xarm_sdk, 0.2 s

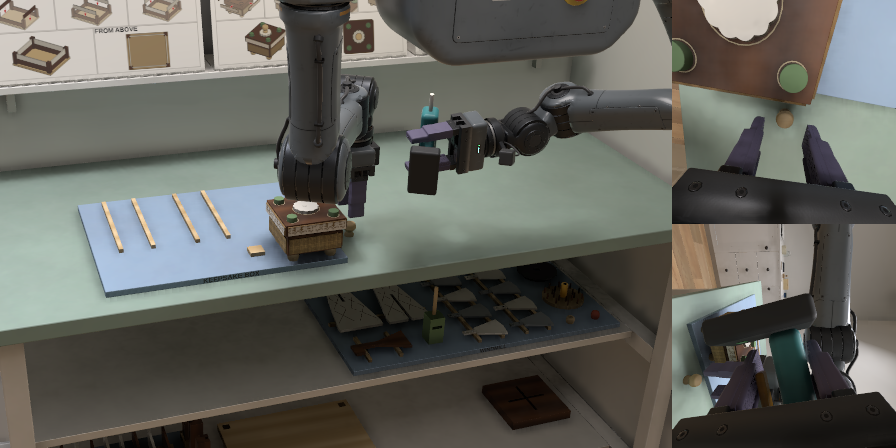R 277 -26 979, 4 99 -10, -17 10 98, 52. L 379 45 844, 0 0 -100, 100 0 0, 45. Base. Camera -1166 676 1630, 83 -33 -44, -35 -94 4
right.set_servo_cartesian([277.2, -26.4, 979.5, 95.6, 9.9, 178.4])
right.set_gripper_position(467)
left.set_servo_cartesian([379.4, 44.8, 843.9, 180.0, 0.3, 90.2])
left.set_gripper_position(405)
base.move(0.0, 0.0, 0.0)

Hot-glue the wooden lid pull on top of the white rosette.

right.set_servo_cartesian([277.2, -26.2, 979.9, 95.6, 9.9, 178.4])
right.set_gripper_position(455)
left.set_servo_cartesian([379.4, 44.9, 837.4, 179.9, 0.3, 90.1])
base.move(0.0, 0.1, 0.0)
